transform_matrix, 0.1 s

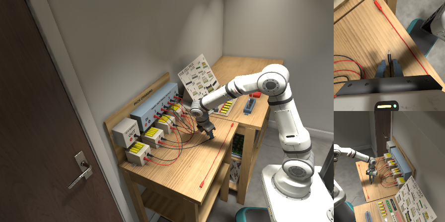R 430 -228 38, -27 -20 -94, -59 81 0, 21. Base. Camera 454 681 821, 18 -81 -55, -98 -14 -12
matrix: -0.761 -0.589 -0.272 0.430 -0.554 0.808 -0.200 -0.228 0.337 -0.002 -0.941 0.038; gripper: 0.021
base: 0.000 0.000 0.000

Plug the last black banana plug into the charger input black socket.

matrix: -0.761 -0.588 -0.273 0.425 -0.554 0.809 -0.200 -0.231 0.338 -0.001 -0.941 0.024
